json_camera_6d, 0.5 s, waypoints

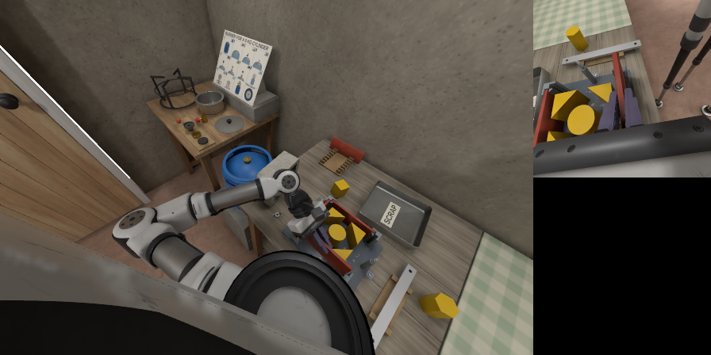R 168 197 507, 53 84 12, -74 52 -42, 9. Base. Camera 1434, 0 -62 -79
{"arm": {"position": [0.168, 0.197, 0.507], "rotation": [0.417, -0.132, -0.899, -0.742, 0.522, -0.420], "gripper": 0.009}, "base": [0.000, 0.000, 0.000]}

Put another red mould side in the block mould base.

{"arm": {"position": [0.168, 0.224, 0.543], "rotation": [0.417, -0.131, -0.900, -0.742, 0.523, -0.420], "gripper": 0.000}, "base": [0.000, 0.000, 0.000]}
